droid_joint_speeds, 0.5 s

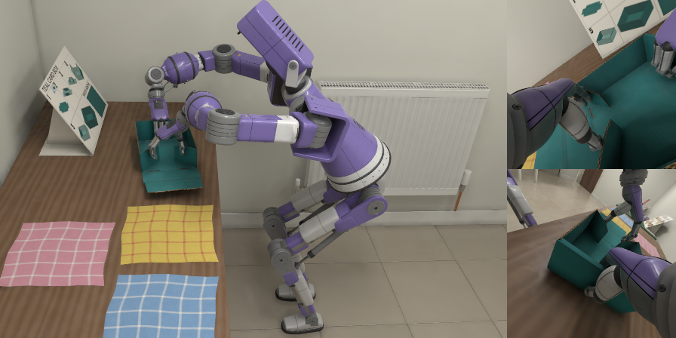R joints -50 139 76 66 134 -74 -84, 586 -190 26, 0 -2 -100, -16 99 -1, 4, tips 15 39 123, 20 57 124, 4 57 124, -12 58 122. L joints 139 23 -104 107 62 -80 97, 559 14 63, -1 0 -100, -99 -14 1, 80, tips 15 1 125, 21 -94 125, 4 -94 125, -13 -95 122. Torso joints 268. Base. Camera 470 1662 1051, -11 -84 -54, -99 9 6

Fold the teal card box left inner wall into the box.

[0.00, 0.00, 0.00, 0.00, 0.00, 0.00, 0.00, 1.00, 0.000, 0.000, 0.000, 0.000, 0.000, 0.000, 0.000, 0.000, 0.000, 0.000, 0.000, 0.000, -0.02, -0.10, 0.02, -0.10, 0.01, -0.02, 0.00, 0.00, 0.000, 0.026, -0.010, 0.000, -0.020, -0.008, 0.000, -0.015, 0.000, 0.000, -0.013, 0.000, 0.000, 0.000, 0.000, 0.000]
